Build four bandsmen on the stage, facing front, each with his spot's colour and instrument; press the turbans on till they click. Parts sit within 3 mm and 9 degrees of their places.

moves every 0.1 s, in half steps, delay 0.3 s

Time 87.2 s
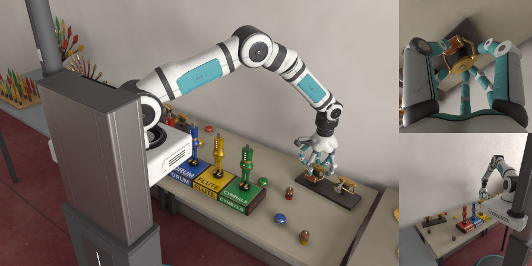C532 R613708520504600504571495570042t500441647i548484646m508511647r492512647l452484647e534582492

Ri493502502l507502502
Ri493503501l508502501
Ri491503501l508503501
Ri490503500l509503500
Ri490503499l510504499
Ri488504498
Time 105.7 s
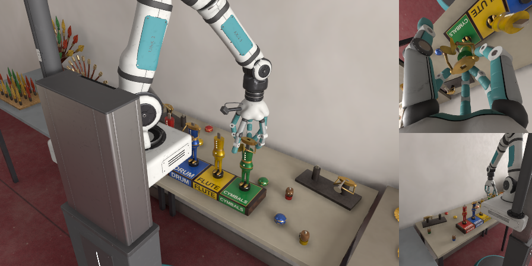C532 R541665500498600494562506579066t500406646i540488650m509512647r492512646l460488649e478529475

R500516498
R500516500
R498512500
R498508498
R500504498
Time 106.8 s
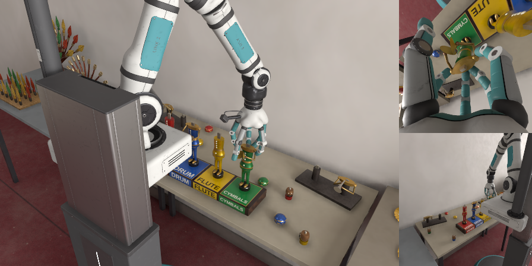C532 R541672500498600495561505579066t500406646i540488650m509512647r492512646l460488649e483531477

R498500500
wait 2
R498498498
hold
Rt500491495i509497500r500499500l491497500
Rt500486492i511496500m499499500l489496500
Ri511497500l489497500
hold
Ri501500500l499500500
Ri498500500l502500500
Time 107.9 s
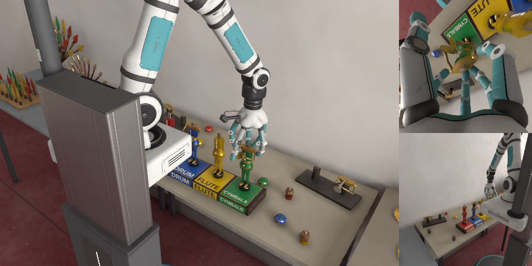C532 R541672500498600495561505579072t500396640i547485650m508511646r492511647l453485649e483531477

Ri497501500l503501500
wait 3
R502484500
R505466503
R518444502
R533432497500502500500i500500499m501500500l500499499
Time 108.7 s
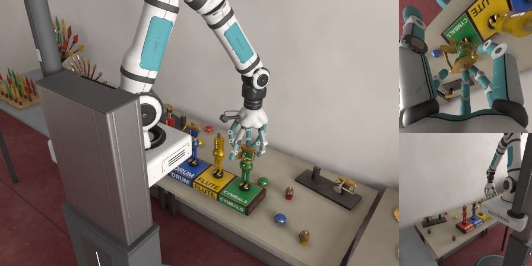C532 R541672500498600495561505579074t500393638i548485650m508511647r492511647l452485649e483531477

R554442496i500499498l500499498
R573462496502504498500i501499498l499499498
R594486495502504498500i501499498
R608506494502504498500
R618520494502504498500
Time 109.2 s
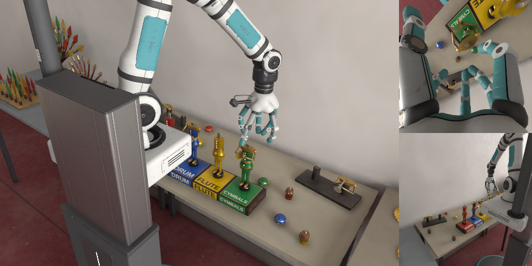C532 R551657501499600495562505578074t500393638i548485648m508511647r492511646l453485648e479529474

R620528494503504497500l500500499
R620534494503506497500
R618540494505506497500
R616546494505504497500
R614552493503504497500
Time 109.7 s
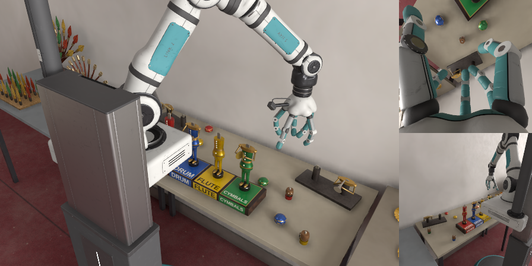C532 R582661500499600498565502576074t500393638i548484647m509511647r492511646l452485647e500538478

R610558494503506497500
R606564495503506495500
R599572496503504495500
R589578498503504497500
R568576497503504497500
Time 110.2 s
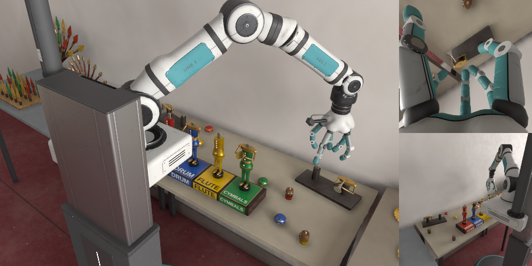C532 R614676498500600501569499572074t500393638i548484647m509511647r492511646l452485646e525560480

R543570500
R520550501
R506532501
hold
R496502501
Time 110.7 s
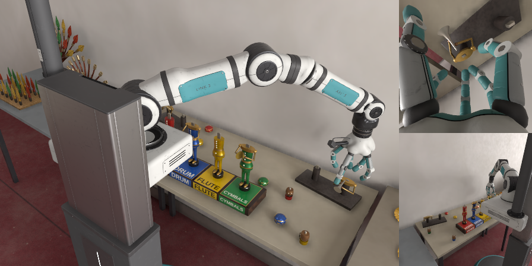C532 R634696498501600503571497570074t500393638i548484647m509511647r492511646l452485646e540590480

hold
R498498500
R500498500
R500506502500502498500
R497514505
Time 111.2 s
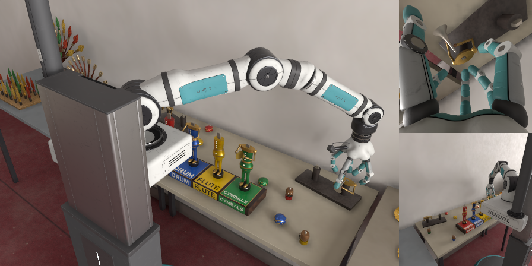C532 R634699498502600503571497570074t500393638i548484647m509511647r492511646l452485646e541594480

R497522505501502496500
R497526503
R498522502500502498500
R496516499
R495510497
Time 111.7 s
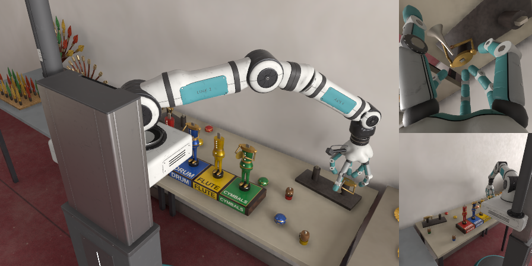C532 R634703499504600503572495569074t500393638i548484647m509511647r492511646l452485646e542595480

R495506497
hold
R496498499
R496498499
hold
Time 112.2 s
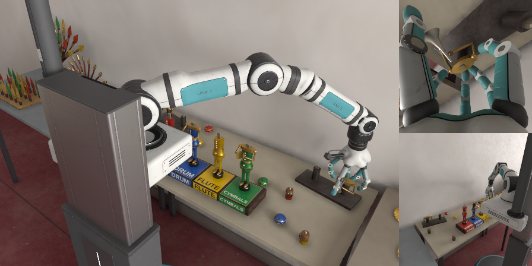C532 R634708498504600503573494569074t500393638i548484647m509511647r492511646l452485646e542598480

hold
hold
hold
R496496501
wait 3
Ri492502501l507502502
hold
Ri492503501l508502501
Ri491503500l510503500
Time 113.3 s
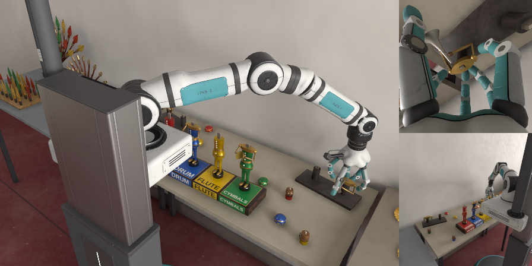C532 R634707499504600503573495569074t500393638i548484647m509511647r492511647l452485646e542597480

Ri491503500l510503499
Ri490503499l510503499
Ri489504498
Rm499501500r499500500
Ri490503498
Ri490502498m499500500
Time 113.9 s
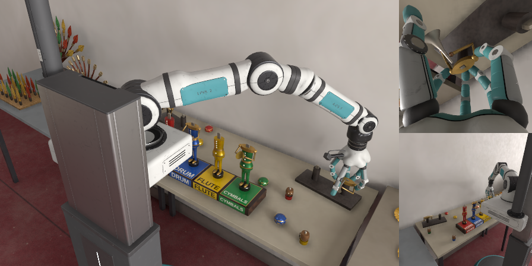C532 R634707498504600503573495569074t500393638i539487649m509511647r492511647l459487649e542597480

Rr500498499
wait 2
R498492500498500502500
R498486500495500505500
R498480500495500505500
R498476500497500503500
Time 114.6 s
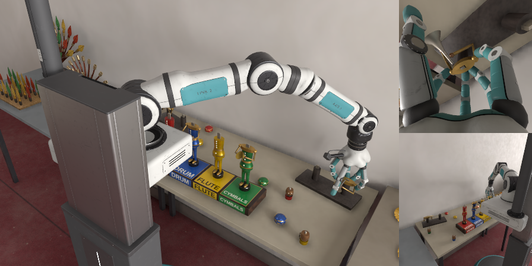C532 R634707499504600503573495569075t500393638i538489649m508512647r491512647l459487649e542597480

R498474500498500502500
R498478500
hold
hold
hold
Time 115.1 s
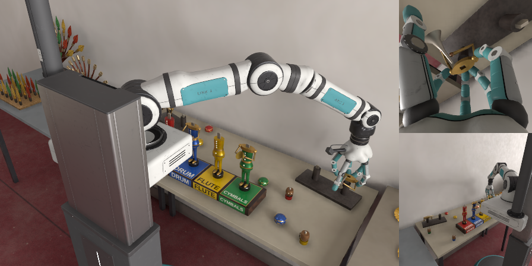C532 R634703498501600500573500569075t500393638i538489649m508512647r491512647l459487649e542597481

R494482501
R489464504
R469442509
R443432518
R420426527500498502500
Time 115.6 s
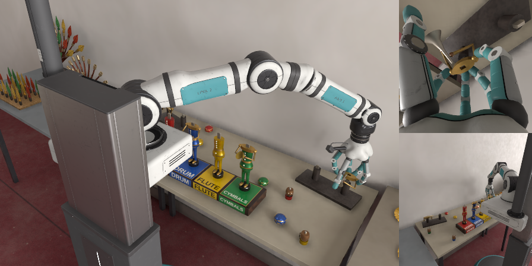C532 R633701499501600499573500569075t500393638i538489649m508512647r491512647l459487649e542596481

R404430534500496502500
R395436536
R389442536500496502500
R387448536498496502500
R389452538498496502500
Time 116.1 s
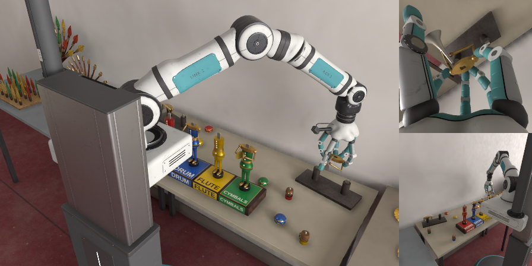C532 R617683504501600499572500570075t500393638i538489649m508512647r491512647l459487649e531570483

R387456538
R387458538500496502500
R384460539
R384464539500496502500
R384466539499496504500
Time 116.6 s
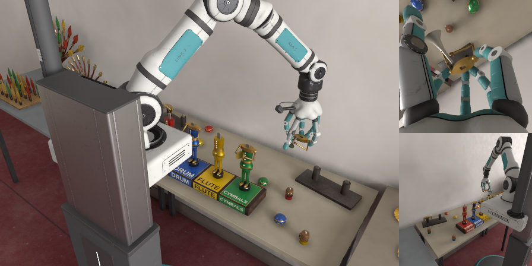C532 R587670515501600498569500572075t500393638i538489649m508512647r491512647l459487649e509546486

R384468539
R384470539500496502500
R384472539
R384474539500496502500
R382476541
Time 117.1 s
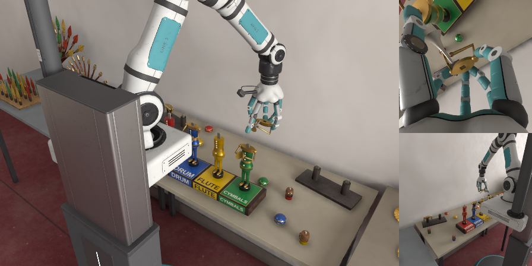C532 R555660525501600498567501574075t500393638i538489649m508512647r491512647l459487649e487534485

R382480541499496504500
R382482539
R384484541500496502500
R384486541500496502500
R382490541500496502500
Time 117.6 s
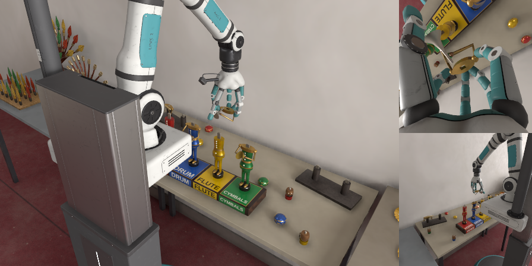C532 R522654537501600496564502577075t500393638i538489649m508512647r491512647l459487649e469528479

R382498541
R386514542499498504500
R393530539499498504500
R415542532502498502500
R440548521
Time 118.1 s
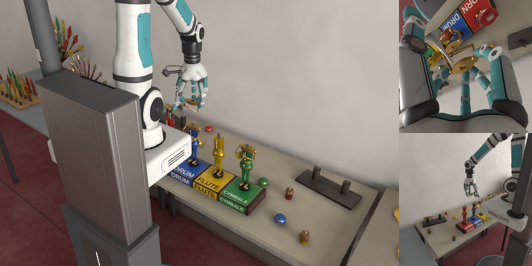C532 R489651547501600495562503579075t500393638i538489649m508512647r491512647l459487649e460526475

R469540511
R491528504
R500514500
R500504498
hold
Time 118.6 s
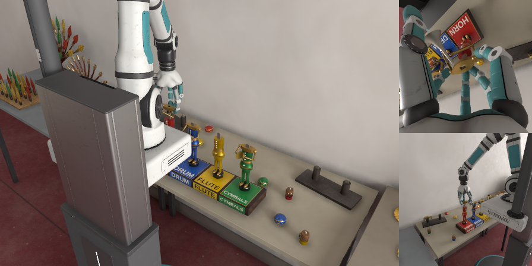C532 R469662555500600495561504579075t500393638i538489649m508512647r491512647l459487649e459528486

hold
hold
hold
R503498497
R505498497
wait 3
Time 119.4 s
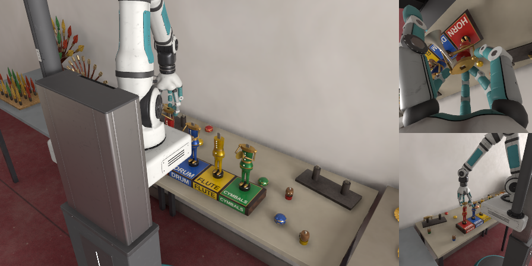C532 R469664555500600496561504579075t500393638i538489649m508512647r491512647l459487649e459529487

R500502498500498500500
R501506496500498498500
R501510496
R500512498
R500514498
R500514498
